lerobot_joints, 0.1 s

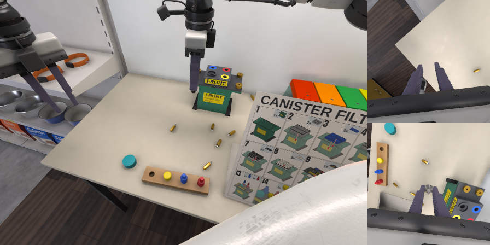R joints 115 37 -110 82 -70 88 -18, 527 -229 211, 0 1 -100, 85 -52 0, 23. L joints 95 20 -77 62 87 -105 -117, 575 148 215, 0 0 -100, 36 -93 0, 34. Torso joints 394. Base. Head -23 49. Camera 142 -30 510, 61 -26 -75, -39 -92 0
{"right_j1.pos": 114.6, "right_j2.pos": 37.4, "right_j3.pos": -109.7, "right_j4.pos": 82.0, "right_j5.pos": -70.0, "right_j6.pos": 88.3, "right_j7.pos": -17.6, "right_grip.pos": 18, "left_j1.pos": 94.5, "left_j2.pos": 19.8, "left_j3.pos": -76.7, "left_j4.pos": 62.1, "left_j5.pos": 86.7, "left_j6.pos": -105.2, "left_j7.pos": -116.6, "left_grip.pos": 27, "t1.pos": 394.0, "forward.pos": 0.0, "left.pos": 0.0, "turn_left.pos": 0.0, "pan.pos": -22.8, "tilt.pos": 48.6}

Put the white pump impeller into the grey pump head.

{"right_j1.pos": 114.2, "right_j2.pos": 37.0, "right_j3.pos": -109.0, "right_j4.pos": 71.4, "right_j5.pos": -70.6, "right_j6.pos": 91.8, "right_j7.pos": -28.9, "right_grip.pos": 15, "left_j1.pos": 94.5, "left_j2.pos": 19.8, "left_j3.pos": -76.7, "left_j4.pos": 62.0, "left_j5.pos": 86.7, "left_j6.pos": -105.2, "left_j7.pos": -116.7, "left_grip.pos": 27, "t1.pos": 394.0, "forward.pos": -0.1, "left.pos": -0.1, "turn_left.pos": 0.0, "pan.pos": -22.8, "tilt.pos": 48.6}
